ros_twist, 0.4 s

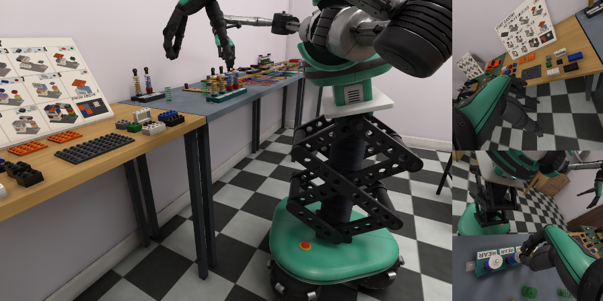R 485 -175 937, -1 0 -100, -61 79 1, 5, tips 15 34 125, 25 55 126, 6 55 126, -9 40 66, -21 39 59. L 361 431 1021, -1 -1 -100, -98 -19 1, 96, tips 15 12 123, 21 -106 124, 4 -106 125, -13 -107 122, -28 -104 102. Base. Camera 139 951 1042, 29 -87 -41, -95 -30 -3

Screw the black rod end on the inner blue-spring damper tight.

right_twist: {linear: {x: 0.001, y: 0.001, z: 0.000}, angular: {x: -0.03, y: -0.01, z: -0.96}}
right_gripper: {position: 0.000}
right_thumb: {thumb_x: 0.002, thumb_y: 0.031, thumb_z: -0.015}
right_index: {index_x: -0.004, index_y: -0.006, index_z: -0.006}
right_middle: {middle_x: -0.002, middle_y: -0.008, middle_z: -0.008}
right_ring: {ring_x: 0.000, ring_y: 0.000, ring_z: -0.008}
right_little: {little_x: 0.002, little_y: 0.000, little_z: -0.008}
left_twist: {linear: {x: 0.000, y: 0.000, z: 0.000}, angular: {x: 0.00, y: 0.00, z: 0.00}}
left_gripper: {position: 0.096}
left_thumb: {thumb_x: 0.000, thumb_y: 0.000, thumb_z: 0.000}
left_index: {index_x: 0.000, index_y: 0.000, index_z: 0.000}
left_middle: {middle_x: 0.000, middle_y: 0.000, middle_z: 0.000}
left_ring: {ring_x: 0.000, ring_y: 0.000, ring_z: 0.000}
left_little: {little_x: 0.000, little_y: 0.000, little_z: 0.000}
cmd_vel: {linear: {x: 0.000, y: 0.000}, angular: {z: 0.000}}
